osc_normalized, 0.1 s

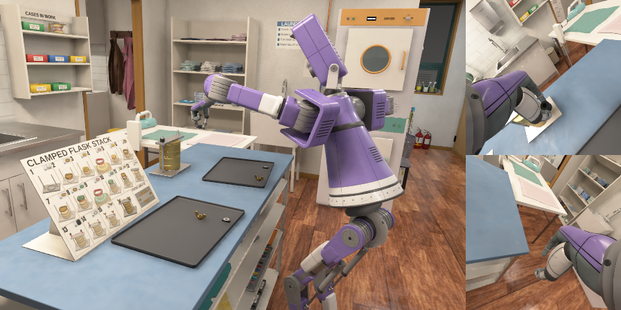R 471 -395 105, 0 0 -100, 98 -21 0, 18, tips 14 23 124, 15 70 125, 7 43 74, -10 40 66. L 651 226 221, 0 0 -100, -94 -35 0, 8, tips 15 -30 124, 16 -62 125, 6 -44 67, -10 -42 59. Base. Camera -655 1144 536, 72 -63 -28, -65 -76 4

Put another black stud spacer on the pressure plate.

[0.000, 0.000, 0.000, 0.000, 0.000, 0.000, 0.62, 0.000, 0.000, 0.000, 0.000, 0.000, 0.000, 0.000, 0.000, 0.000, 0.000, 0.000, 0.000, 0.094, 0.105, 0.010, 0.003, 0.001, 0.055, 1.00, 0.000, 0.000, 0.000, 0.000, 0.000, 0.000, 0.000, 0.000, 0.000, 0.000, 0.000, 0.000, 0.000, 0.000, 0.000]
